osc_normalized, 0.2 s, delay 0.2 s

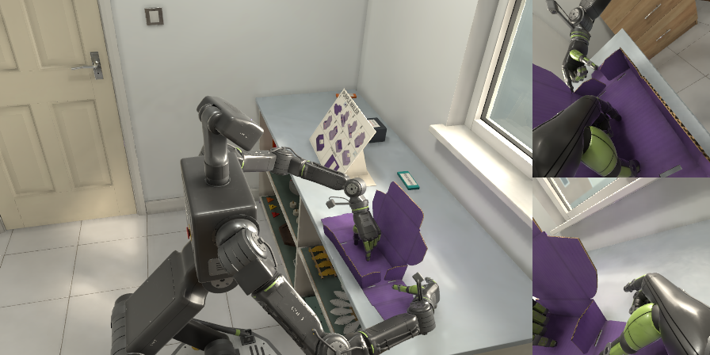R 591 -168 808, -6 87 -48, 100 6 -2, 71, tips 15 -11 123, 15 105 124, 7 44 74, -10 40 66, -21 39 59. L 519 41 777, 7 0 -100, -7 100 -1, 46, tips 16 -5 124, 15 -88 126, 6 -43 74, -10 -41 66, -21 -40 59. Base. Camera -123 -1035 1905, 22 80 -56, 97 -25 1

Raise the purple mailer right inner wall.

[-0.162, -0.033, 0.096, -0.055, -0.079, 0.111, -0.42, 0.000, 0.014, 0.007, -0.001, -0.010, 0.004, 0.000, 0.000, 0.000, 0.000, 0.000, 0.000, 0.000, 0.000, 0.000, 0.000, 0.000, 0.000, 0.000, 0.000, 0.000, 0.36, 0.000, 0.000, 0.000, 0.000, 0.000, 0.000, 0.000, 0.000, 0.000, 0.000, 0.000, 0.000, 0.000, 0.000, 0.000, 0.000, 0.000, 0.000]
